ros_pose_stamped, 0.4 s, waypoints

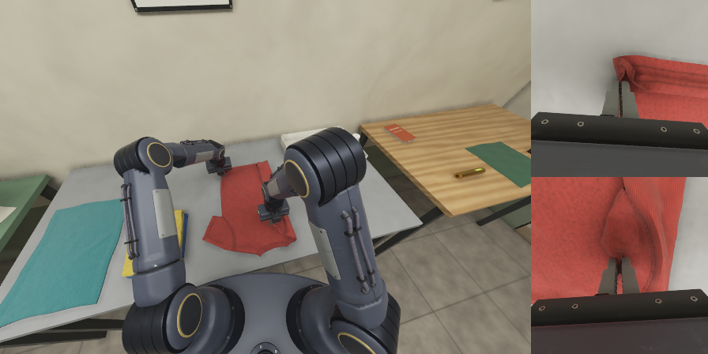R 380 -29 26, 0 0 -100, 27 -96 0, 6. L 649 225 17, 26 7 -96, 27 -96 0, 2. Base. Head 0 50. Camera 50 1 708, 64 0 -77, 0 -100 0
right_pose: {position: {x: 0.3802, y: -0.0289, z: 0.0258}, orientation: {x: -0.991, y: -0.137, z: 0.002, w: 0.001}}
right_gripper: {position: 0.0064}
left_pose: {position: {x: 0.6489, y: 0.2248, z: 0.0165}, orientation: {x: -0.981, y: -0.136, z: -0.137, w: 0.018}}
left_gripper: {position: 0.0023}
base: {forward: 0.0000, left: 0.0000, turn_left: 0.000}
head: {pan: 0.001, tilt: 0.872}

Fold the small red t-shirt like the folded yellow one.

right_pose: {position: {x: 0.3782, y: -0.0209, z: 0.0258}, orientation: {x: -0.991, y: -0.137, z: 0.000, w: -0.002}}
right_gripper: {position: 0.0264}
left_pose: {position: {x: 0.6499, y: 0.2249, z: 0.0164}, orientation: {x: -0.982, y: -0.132, z: -0.137, w: 0.018}}
left_gripper: {position: 0.0001}
base: {forward: 0.0000, left: 0.0001, turn_left: -0.001}
head: {pan: 0.002, tilt: 0.870}
